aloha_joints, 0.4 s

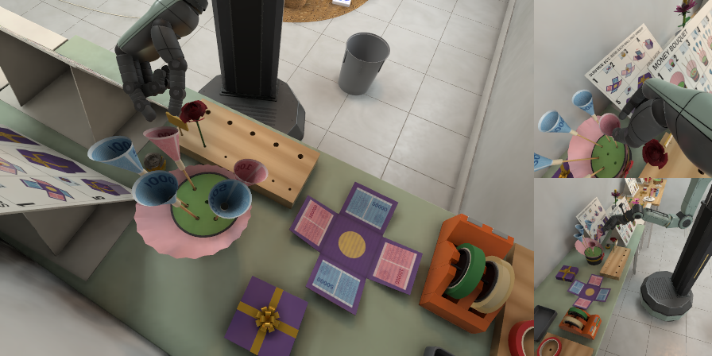R joints -5 -2 112 -28 -63 112, 644 -27 990, 78 27 -56, 17 -96 -24, 11, tips 20 34 149, 21 75 150, 8 52 89, -13 48 79. Torso joints 749. Camera 944 165 1369, -46 -2 -89, -11 99 4
[-0.083, -0.043, 1.953, -0.486, -1.099, 1.960, 0.09, 0.020, 0.034, 0.149, 0.021, 0.075, 0.150, 0.008, 0.052, 0.089, -0.013, 0.048, 0.079, 0.749]

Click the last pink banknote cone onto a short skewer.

[-0.075, -0.019, 1.968, -0.472, -1.129, 1.933, 0.00, 0.020, 0.042, 0.149, 0.022, 0.069, 0.150, 0.008, 0.053, 0.089, -0.013, 0.048, 0.080, 0.749]
